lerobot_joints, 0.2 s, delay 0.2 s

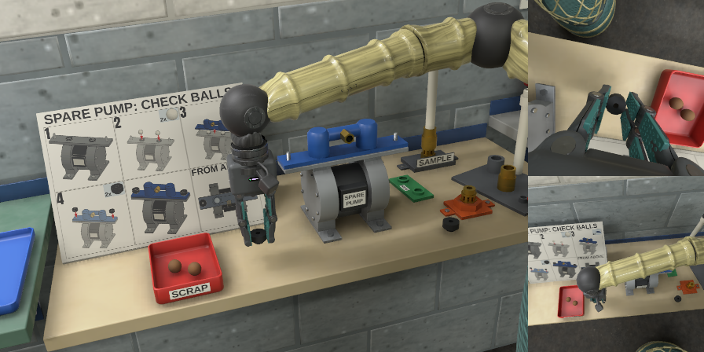R joints 104 -10 85 89 105 83 -75, 526 386 870, 0 0 -100, 11 99 0, 29. Torso joints 485. Camera -312 551 1406, 87 -19 -45, -25 -96 -8
{"j1.pos": 104.4, "j2.pos": -10.5, "j3.pos": 84.8, "j4.pos": 89.3, "j5.pos": 104.6, "j6.pos": 82.5, "j7.pos": -75.4, "grip.pos": 26, "t1.pos": 484.8}

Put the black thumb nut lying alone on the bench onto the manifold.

{"j1.pos": 106.7, "j2.pos": -7.6, "j3.pos": 91.3, "j4.pos": 87.7, "j5.pos": 106.8, "j6.pos": 89.7, "j7.pos": -107.0, "grip.pos": 17, "t1.pos": 484.8}
